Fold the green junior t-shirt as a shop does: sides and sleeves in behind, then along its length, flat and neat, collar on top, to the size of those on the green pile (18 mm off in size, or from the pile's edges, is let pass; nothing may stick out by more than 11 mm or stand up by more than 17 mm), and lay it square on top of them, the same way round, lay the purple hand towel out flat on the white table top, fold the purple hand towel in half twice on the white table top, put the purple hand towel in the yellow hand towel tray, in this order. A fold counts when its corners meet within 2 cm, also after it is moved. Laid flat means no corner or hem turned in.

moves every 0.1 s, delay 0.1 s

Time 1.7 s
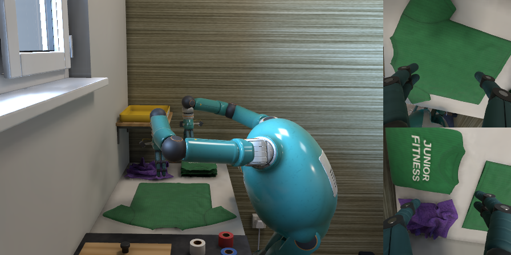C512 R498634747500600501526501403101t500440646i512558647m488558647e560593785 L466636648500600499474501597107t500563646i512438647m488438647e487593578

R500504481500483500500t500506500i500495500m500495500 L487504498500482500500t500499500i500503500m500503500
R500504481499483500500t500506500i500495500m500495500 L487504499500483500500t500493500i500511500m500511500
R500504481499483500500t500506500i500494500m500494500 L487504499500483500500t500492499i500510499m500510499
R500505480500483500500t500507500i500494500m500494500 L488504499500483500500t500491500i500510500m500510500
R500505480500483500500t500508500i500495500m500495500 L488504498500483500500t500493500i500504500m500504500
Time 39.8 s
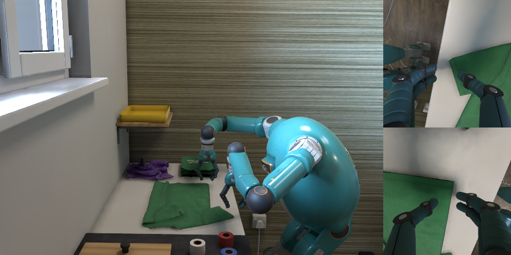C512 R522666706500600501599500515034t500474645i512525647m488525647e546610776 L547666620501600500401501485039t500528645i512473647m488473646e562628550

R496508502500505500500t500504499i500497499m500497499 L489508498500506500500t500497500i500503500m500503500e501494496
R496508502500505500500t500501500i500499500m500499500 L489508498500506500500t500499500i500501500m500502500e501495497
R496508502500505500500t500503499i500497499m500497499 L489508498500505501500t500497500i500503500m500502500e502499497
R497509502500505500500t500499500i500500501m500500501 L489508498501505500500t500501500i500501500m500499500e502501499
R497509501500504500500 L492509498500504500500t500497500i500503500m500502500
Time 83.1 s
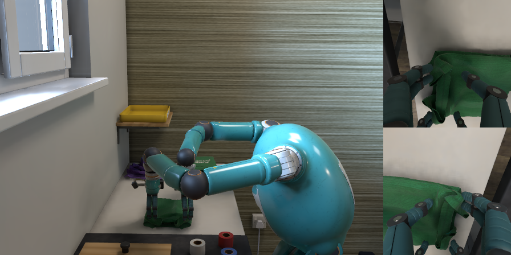C512 R497666604500600504517504402054t500464646i512535647m488535647e516598673 L465666603500600505500495600055t500536646i512465647m488465647e505611537

R498501497495500500500 L501501498494500500500
R499500497494500500500 L501500498493500500500
R499500497493500500500 L501500497492500500500
R499500496492500500500i500499500m500499500 L501501496492500500500t500499500i500501500m500501500
R499500495493500500500 L501501496494500500500
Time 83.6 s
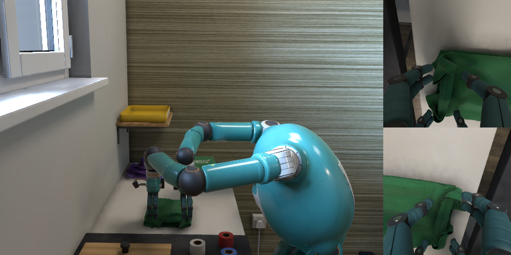C512 R496666601500600492517492402054t500464646i512535647m488535647e515600678 L466667601500600491500509600055t500536646i512465647m488465647e503610542

R499501494496500500500t500501500 L500500495496500500500
R500501492497500500500 L500500493496500500500
R500500492497500500500 L500500492497500500500t500499500
R500500492497500500500m500499500 L500500492497500500500i500501500m500501500
R500500491497500500500 L500500491497500500500
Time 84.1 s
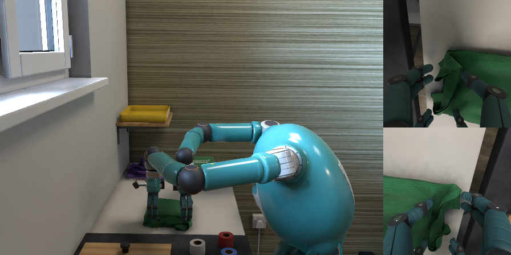C512 R496667597500599485517485403053t500464646i512535647m488534647e515601678 L466667597500599484500516599053t500535646i512466647m488465647e503609542

R500500490497500500500t500504500i500497500m500497500 L500500490497500500500
R500500490497500500500t500501500i500499500m500499500 L500500490497500500500t500499500
R500500491497500500500t500504499i500497499m500497499 L500500491497500500500i500501500m500501500
R500500491497500500500t500501500i500499500m500499500 L500500491
R500500491498500500500 L500500490498500500500t500496499i500504499m500503499
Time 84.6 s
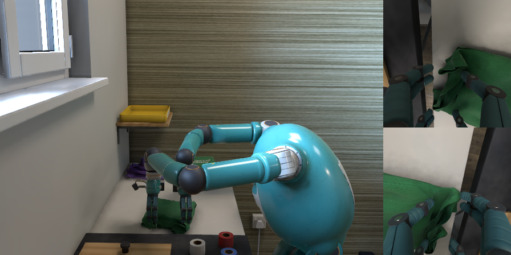C512 R496667593500598480517480404048t500467645i512532646m488532646e515603676 L466666593500598480500520598051t500535646i512466647m488466647e504608541

R500501490499500500500 L500501490t500499500i500501500m500501500
R500501490499500500500 L500501490t500496500i500503500m500503500
R500501490t500501500m500499500 L500501490499500500500t500499500i500500501m500500501
R500501489499500500500i500499500 L499502490t500501500m500501500
R500502489 L499502489t500501500
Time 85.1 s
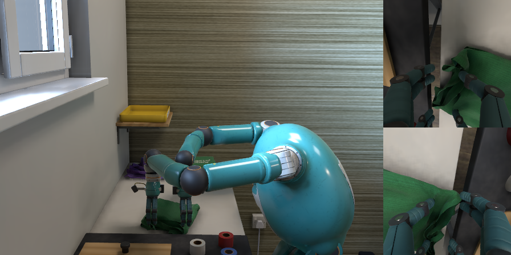C512 R496667587501598478517478404048t500467646i512532647m488532647e516604672 L466667587500597478500522597046t500531645i512469647m488468647e505608537

R500502490499500500500 L500502490499500500500
R499502491 L500502491t500499500i500502499
R500502491499500500500t500501500i500499500 L500502491i500501499
R500501492 L500501492499500500500
R500500493499500500500t500502500 L500500493
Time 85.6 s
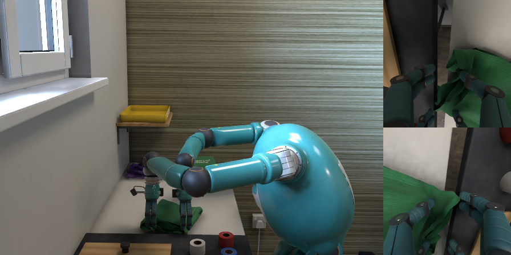C512 R496668582501597476517477404047t500467646i512531647m488531647e517605667 L466668582500597476500524597046t500532645i512470646m488469646e507608534

R500498494 L500498494
R500495495 L500495495
R500492496 L500492496
R500491497 L500491497
R500490497 L500490498
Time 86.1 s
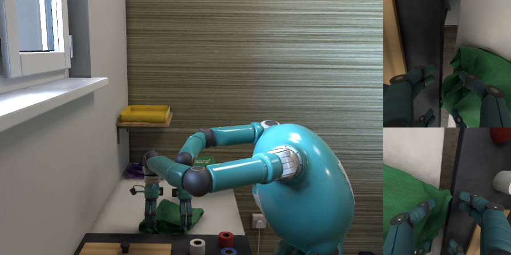C512 R496666579501597476517476404046t500468646i512531647m488531647e518604664 L466666579500597476500524597046t500532645i512469646m488469646e508607532

R500491498 L500491498
R500492498 L500491498
R500493499 L500493499
R500494499 L500495499
Rt500500499 L500497499
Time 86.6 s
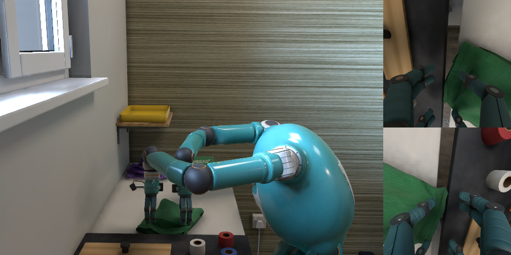C512 R496661578501597476517476404045t500468646i512531647m488531647e518601663 L466661578500597476500524597046t500532645i512469646m488469646e508604531

R500498500
L500499500
Rt500500501
Rt500500501
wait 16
R500500501 L499499500
R501499502500499501500 L499499500500499501500
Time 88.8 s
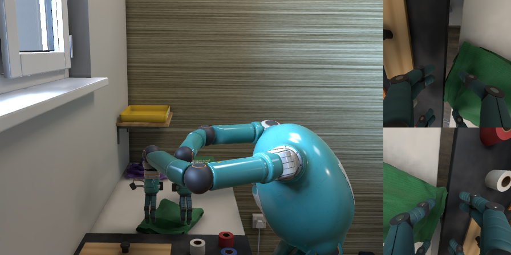C512 R496660578501597476517476404046t500468646i512531647m488531647e518601663 L466660578500597476500524597046t500532645i512469646m488469646e508604531

R501498505501497501500 L499498501501497501500
R501496508501496500500 L498496501502496500500
R502495511502495500500 L497495501502494500500
R503495514502494501500 L497494501502493501500t500501500
R503494517503492501500 L497493502503492501500
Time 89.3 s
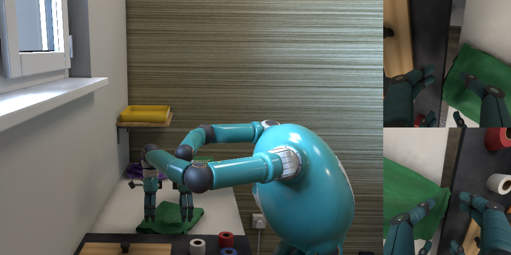C512 R497659582501598478524478405046t500468646i512531647m488531647e517599668 L465658578501598478492522597046t500532645i512469646m488469646e508603531

R503493519503491501500t500499500 L497492502503490501500i500499500
R503492522504489501500 L496491502504488502500
R503491525504488502500i500501500m500501500 L496490503505487502500t500501500m500499500
R503490528505487502500 L497489504505486502500
R503490530505486502500 L497489505505484502500t500501500i500499500
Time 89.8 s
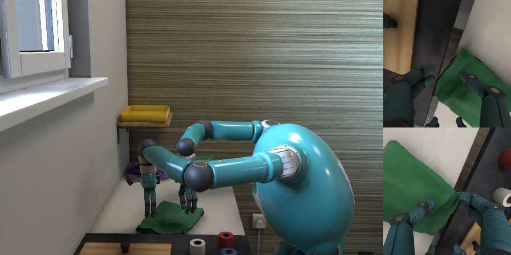C512 R498654594502599484543485411047t500467646i512531647m488532647e515595677 L463654580502599486471514595047t500533645i512469646m488469646e509602530

R502491531505484502500i500501500 L497490506506483502500
R501491532506484502500t500499500i500501500m500501500 L498491506506483502500t500501500i500499500m500499500
R501492532506484502500 L499493506506482502500
R501493532506484502500t500498500i500501500m500501500 L500494507506482501500t500502500i500498500m500498500e502496497
R500495533505484501500i500501500 L501495508504482501500
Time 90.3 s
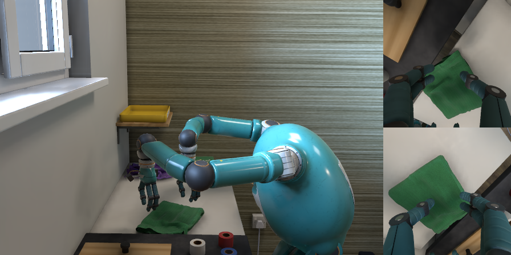C512 R499650610501600494566495425048t500467646i512532647m488532647e515591686 L462649583500600496444504583049t500533645i512468646m488468646e509601529

R499496534504483501500i500502500m500502500 L502496509502482501500t500502500i500498500m500498500
R496497536502483501500 L505498512501482500500
R493497538501482500500t500498500i500502500m500502500 L506497513500481500500t500502500i500498500m500498500
R489497540501482500500 L508498514500481500500
R486497541500483500500t500498500i500502500m500502500 L509498514500481500500t500502500i500498500m500498500
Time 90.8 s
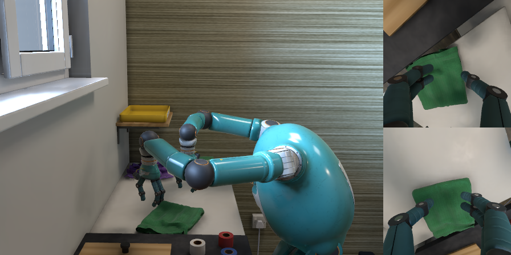C512 R498648630500600499586500449052t500465646i512534646m488534647e517590702 L463647589499600500419500559053t500536645i512466646m488466646e509600530

R484498540500483500500 L510498515500481499500
R482498539501482500500t500498500i500502500m500502500 L511498515500481499500t500502500i500498500m500498500
R480498536501482500500 L510499515500481500500t500501500
R479499531500482500500t500498500i500502500m500502500 L509499514500481500500t500502500i500498500m500498500
R479499524500482500500 L508499513500481499500
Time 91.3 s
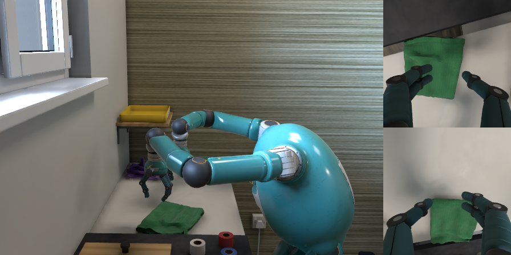C512 R489646651500600500598500480056t500463646i512536646m488536647e521591718 L469646597499600500404499526057t500538645i512464646m488464646e507600534

R480499518500482500500t500498500i500502500m500502500 L507499512500481499500
R481499510500482500500 L506500510500482500500
R481500504501482501500 L505500509500482500500t500501500i500499500m500499500
R481500500501482501500i500501500 L504500509500481500500
R481500499500482500500 L504500509500481500500
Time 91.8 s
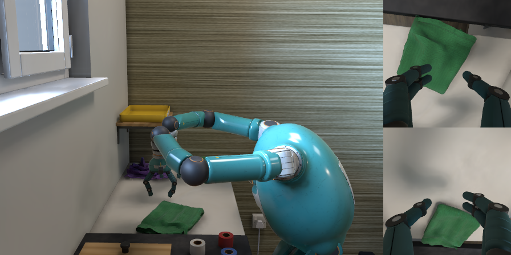C512 R478646660500600500599500514060t500461646i512538646m488538647e522593719 L472646603500600499400500491060t500539645i512463646m488462646e505600538

R481500498500482500500 L504500509500481500500
R481500497500482501500t500499500i500501500m500501500 L504500508501481500500t500501500i500498500m500499500
R480500495500482501500 L503500508501481500500
R479500494500483501500i500502500m500502500 L503500508500481500500m500498500
R480500492500483500500t500499500i500501500m500501500 L503500507500481500500
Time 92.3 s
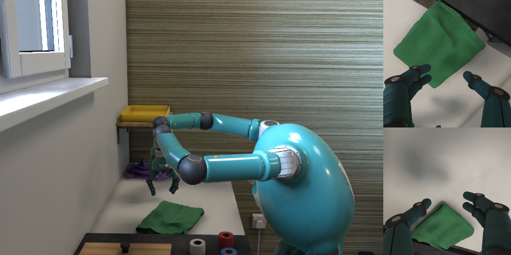C512 R467646658500600500589500546061t500460646i512538646m488538647e519593712 L474646608499600500410499457062t500540645i512461646m488462646e504600540

R480500490500483500500i500501500m500501500 L503500507500483500500
R482500488500485501500 L502500506500484499500
R483500488500486501500 L501500504500485499500t500501500
R485500489500488501500 L501500504500487500500
R486500488500489501500t500499500i500501500m500501500 L501500504500489500500
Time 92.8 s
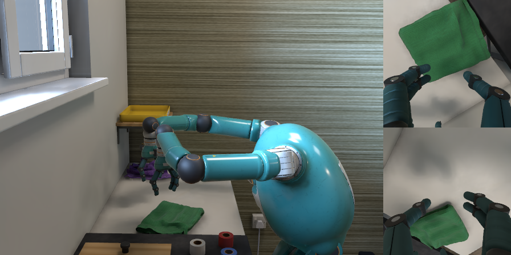C512 R457646653500600499571500570063t500459646i512539646m488539646e516594698 L476646611500600499428500430063t500540645i512461646m488460646e503600543

R488500489500491500500 L501500503500491500500
R490500490500492500500 L500500502500492500500
R492500491500494500500 L500500501500493500500
R494500493500496501500 L500500501501495500500
R496500495500497501500 L500500501501497500500
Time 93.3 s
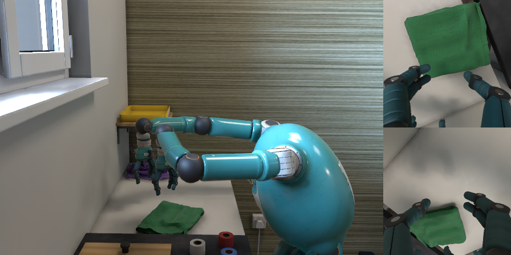C512 R450646647500600499558500581064t500459646i512540646m488540646e515594683 L476646613500600499442499418064t500541645i512461646m488460646e502600544

R497500497501498500500 L500500500500498500500
L500500500
hold
hold
hold
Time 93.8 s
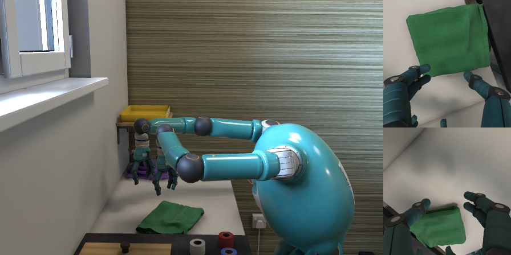C512 R449646646500600500556500583064t500459646i512540646m488540646e515594680 L476646613500600500444500417064t500541645i512461646m488460646e502600545

R500500500
B496498505
B486492519
B472483537
B462477550
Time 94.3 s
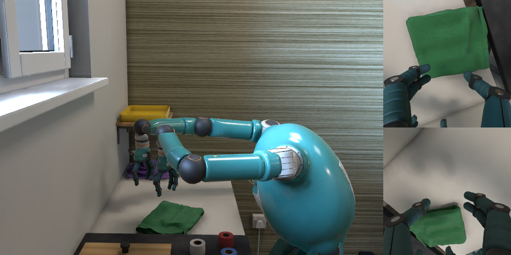C512 R452647641501600500553499585064t500459646i512540646m488540646e518594677 L480646609500600500447500415064t500541645i512461646m488460646e513600541

B458475555
B462477550
B472483537
B487493518
hold
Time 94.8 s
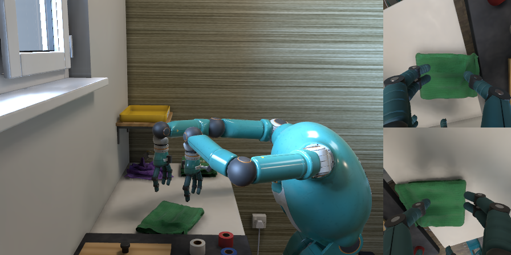C512 R473645625500600500538500593064t500459646i512540646m488540646e530594671 L506645598499600500463499407064t500541645i512461646m488460646e546600536

hold
hold
hold
hold
hold
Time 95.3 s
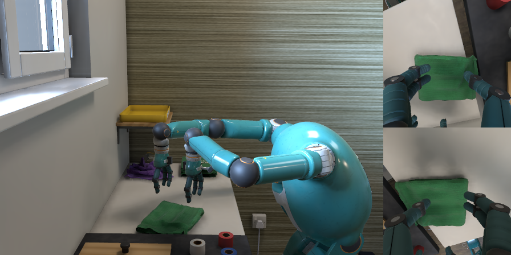C512 R472646624500600500538500593064t500459646i512540646m488540646e529594671 L505646598500600500463500407064t500541645i512461646m488460646e545600536

hold
hold
hold
R500502499 L500502501
R500506498t500501500i500499500m500499500 L499506502
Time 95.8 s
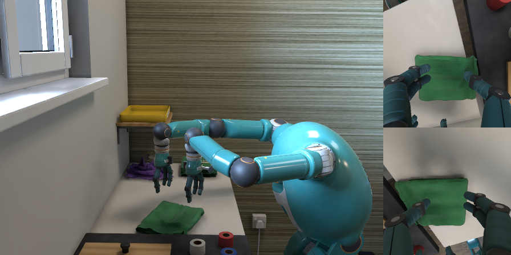C512 R472646624500600500538500593064t500459646i512540646m488540646e529594671 L505646598500600500463500407064t500541645i512461646m488460646e545600536

R500511497 L498511503
R499515496 L497514505t500499500i500500501m500501500
R499517494t500504499i500497500m500497500 L497517507t500496500i500503500m500503500
R499518494t500502500i500498500m500498500 L497519507t500498500i500502500m500502500
R500519494t500504500i500497500m500497500 L497519506t500496500i500503500m500503500
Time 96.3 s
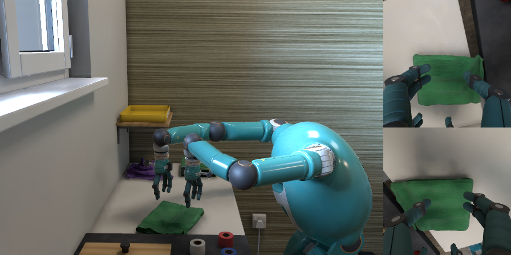C512 R472653622500600500538500593060t500461645i512538646m488538647e530597669 L503653600500600500463500407061t500539645i512461646m488461646e544603538

R500520494500499500500t500500501i500500501m500499500 L497519507t500500501i500500501m500500501
R499519494t500504500i500497500m500497500 L496519507t500496500i500503500m500503500
R499519494t500501500i500499500m500499500 L496519507500499500500t500499500i500501500m500500501
R500518494m500499500 L497518507t500496499i500503499m500503499
R500516495t500499500 L497516506t500501500i500501500m500501500
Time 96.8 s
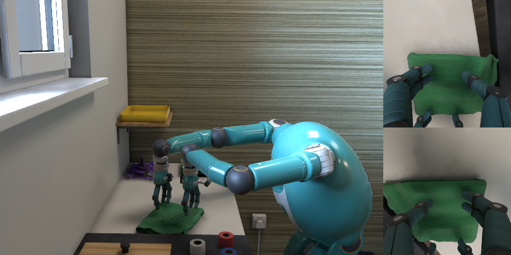C512 R472664618500600500537500593055t500464646i512536647m488536647e532603662 L502663604500600500463500407056t500536645i512464647m488463647e542609541

R499512496 L498512504t500501500
R499507498 L499507502
R500502499 L500503501
hold
hold
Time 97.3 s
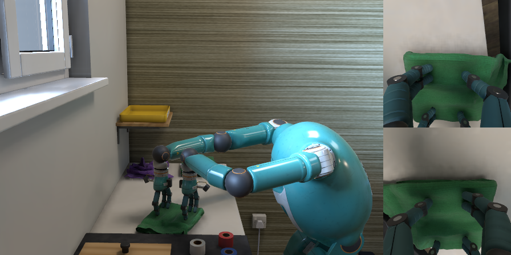C512 R472668617500600500537500593055t500463646i512536647m488536647e536606655 L501668605500600500463500407055t500536645i512465646m488464647e542612543

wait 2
R500501500 L500501500
R500502500 L500502500
R500503500 L500503500
R500503500 L499502500
L500502500
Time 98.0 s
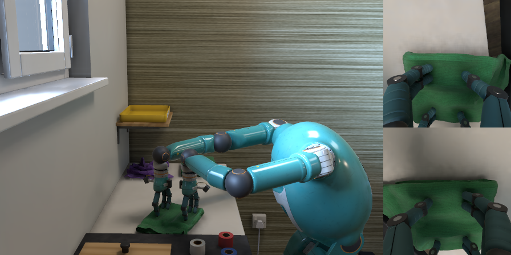C512 R472669617500600500537500593055t500463646i512536647m488536647e536606655 L501669605500600500463500407055t500537645i512465647m488464647e542612543

R500502500 L500502500
R500503500 L500503500
R500503500
R500502500 L500502500
R500502500 L500502500
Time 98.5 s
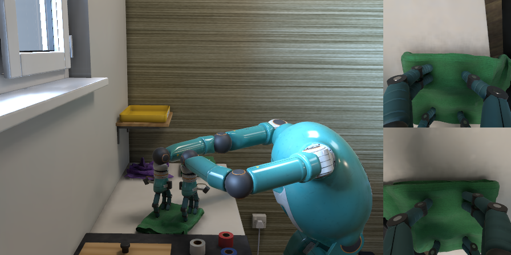C512 R472670617500600500537500593055t500463646i512536647m488536647e536607655 L501670605500600500463500407055t500537645i512465647m488464647e542613543

R500503500 L500503500
R500503500 L500503500
R500502500 L500503500
R500502500 L500502500
R500502499 L500502500
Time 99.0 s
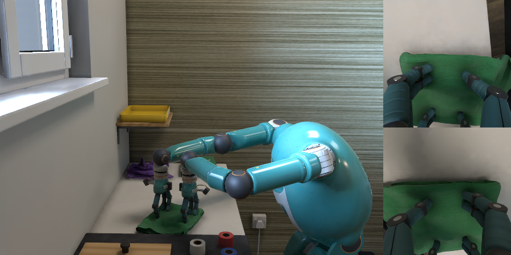C512 R472671617500600500537500593055t500463646i512536647m488536647e536608654 L501671605500600500463500407055t500536645i512465647m488464647e542613543

L500503500
R500502500 L500503500
L500502500
Li500499500
L500501500
hold
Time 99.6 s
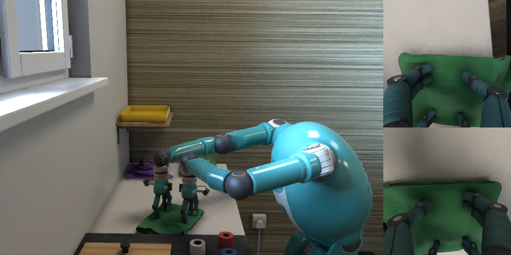C512 R472672617500600500537500593055t500463646i512536646m488536646e536608654 L501672605500600500463500407055t500536645i512464646m488465647e542614543

Ri500499500 Lm500499500
Lt500501500
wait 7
L500501500
R500502500 L500502500
Ri500500501 Lt500501501
hold
hold
R499502499
R499502499499500500500m500500501 L499502500
R499501500 L500502501501500500500t500501500i500499501
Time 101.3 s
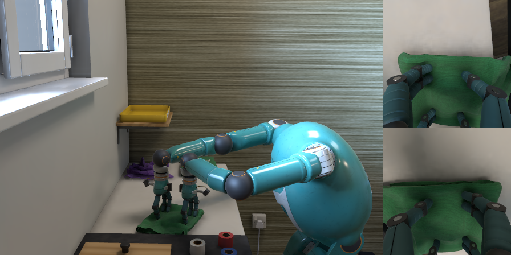C512 R472672617500600500537500593055t500463646i512536647m488536646e537608654 L501673605500600500463500407055t500537646i512464646m488464646e542614543

R499501501i500500499 L500501502
R499502503 L501501503
R500502504i500501499 L501501504500501500500
R500502503500501500500e510501483 L501501504e499501503
Rm500501500
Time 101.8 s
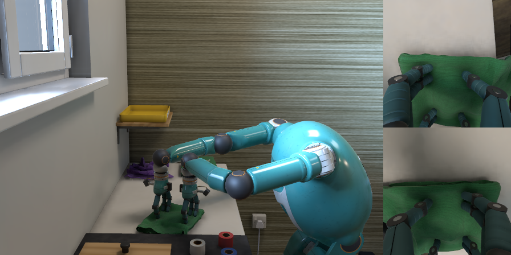C512 R472672618500600500537500593055t500463646i512535646m488535647e536608655 L501672607500600501463500407056t500537646i512465647m488465646e542614544

Lt500500499
Rm500502500 Li500498500
R499502500i500501501 L500502500
hold
hold
Lm500499501
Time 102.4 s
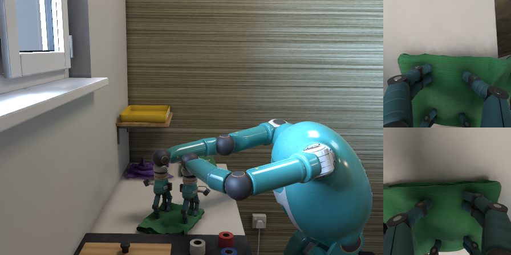C512 R472672618500600500537500593055t500463646i512536647m488536646e539608650 L501673607500600501463501407056t500537645i512464647m488465646e542615544

L500501499499500499500i500499500
Rt500500499
Li500499499m500499500
Lt500500501
hold
Li500499500
L502501502
R498502500t500499501m500502501 L504501504500500501500
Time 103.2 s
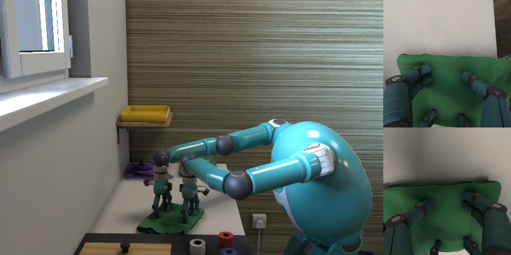C512 R472672618500600500537500593055t500463645i512536647m488536646e539608650 L502673607500600500463500407056t500537646i512464646m488464647e541615545

L504501503i500499501
hold
Rm500501500
Li500499501m500498500
Re507501489
hold
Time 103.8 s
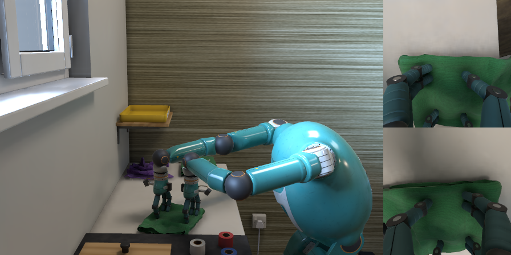C512 R471672618500600500538500593056t500463646i512536647m488536647e538608651 L502673608499600500463500407056t500537646i512464647m488464647e541615544

L501501500i500499500
R499501500
Rm500500501
hold
hold
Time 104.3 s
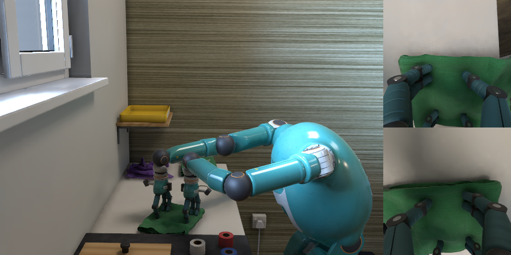C512 R472672618501600500538500593056t500463646i512536647m488536646e539608650 L502673608499600500463500407056t500537646i512464647m488464646e541615544

hold
Lt500500499
Re501501502
R498500499
R498498499499500500500t500501500i500500499
R498497499e495497510
R498494499m500500499e493495514
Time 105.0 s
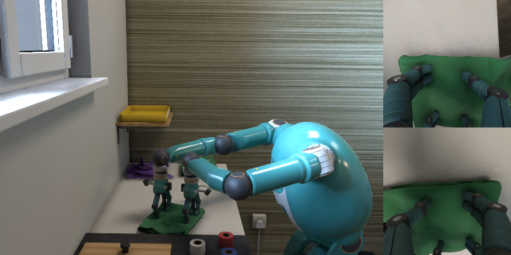C512 R471672618501600500537500593056t500463646i512536647m488536647e537608653 L503673608500600500463500407056t500537645i512464647m488464646e541615544

R499493501m500499499e489496521 Lt500500501
R501493503500500500500e488496525
R503492503i500500501e488495527 L500501500
R505493504
R507494505 Lm500499501
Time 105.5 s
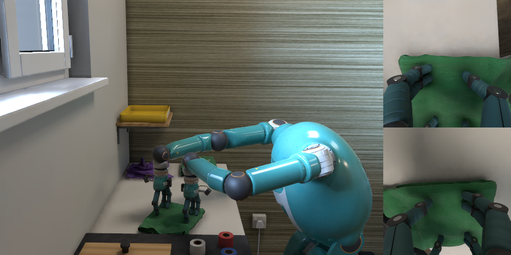C512 R472668619500600499537501593055t500464646i512536646m488536646e532606663 L503673608500600500463500407056t500537646i512464647m488464646e541615544

R507495506
R506496505
R504497503501500500500
R502499502
hold
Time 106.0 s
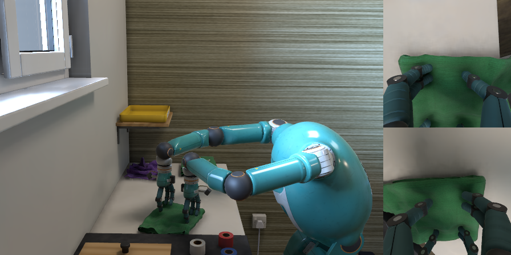C512 R475666621500600500537500593055t500464646i512536647m488536646e528604674 L503673608500600500463500407056t500537646i512464647m488464647e541615544

hold
R500500500 Lm500499500
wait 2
R500501500i500499500m500499500
R499502499t500503500i500497500m500497500 Lm500498499
R499504499t500504499
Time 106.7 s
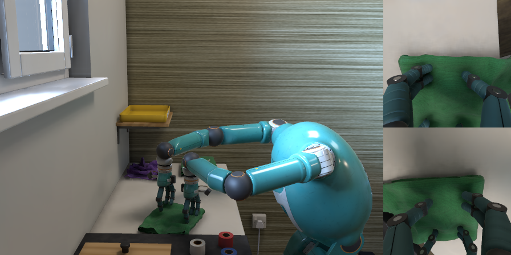C512 R475666622500600500537500593055t500464646i512536647m488535646e528604674 L503673608500600500463500407056t500537646i512464647m488464647e541615544

R499505498t500503500i500497500m500497500
R499507498t500503500i500497500m500498500
R499507498499500500500t500508499i500493499m500494499
R499507499t500504500i500495500m500495500 Lm500499501
R499507500t500502500i500498500m500498500
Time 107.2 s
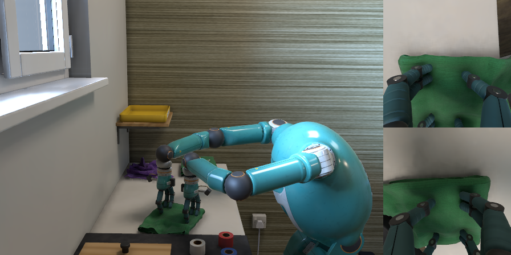C512 R474669621500600499537501593040t500472645i512529646m488529646e529606672 L503673608500600500463500407056t500537646i512464647m488464646e541615544

R499507500t500507499i500494499m500494500
R500507500t500501500i500499500m500499500 Lt500500499
R500507500t500504499i500496499m500497499
R500506500t500505499i500495499m500496499
R500505500t500504500i500496500m500497500
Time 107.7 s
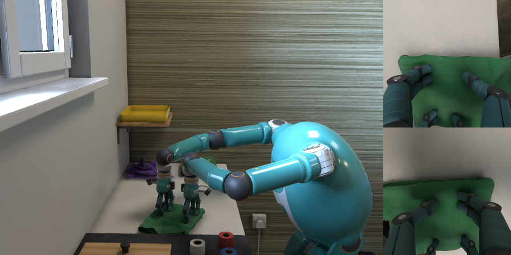C512 R474672621500600499537501593034t500475645i512526646m488526646e529608672 L503673608500600500463500407056t500537645i512464647m488464647e541615544

R500504500t500501500i500499500m500499500
Ri500500501
Rm500500501 Lt500500501
Rt500500501
Rt500499501 Lm500499500
Li500498500
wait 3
R500503500500500499500
R500502500501500499500 L501501501499501499500i500499501
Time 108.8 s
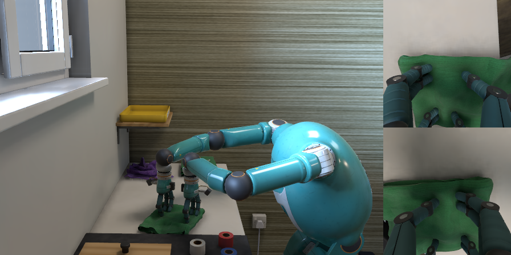C512 R474673621500600500537500593031t500476645i512524646m488525646e529608671 L503673608500600500463500407056t500537646i512464646m488464646e541615544

R501502501 L502501502
R503502502 L503501502m500499501
R504502504 L504501503
R505502505 L505502504
R506502506500501500500 L506502505i500499500
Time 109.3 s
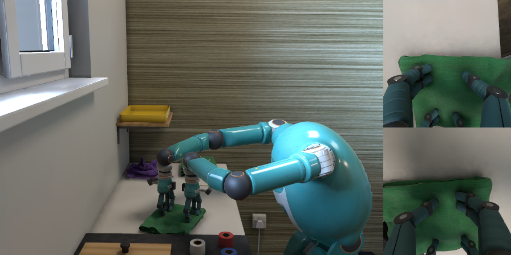C512 R476672622500600500537500593031t500475645i512523646m488524646e529608673 L504673609500600499462500407056t500537646i512464647m488465647e541615545

R506503506 L507501505
R507502507 L508501506500501500500
R508502508500501500500 L509502507m500498500
R510502509 L509502507500501500500
R510502509500502499500 L510501507500502500500
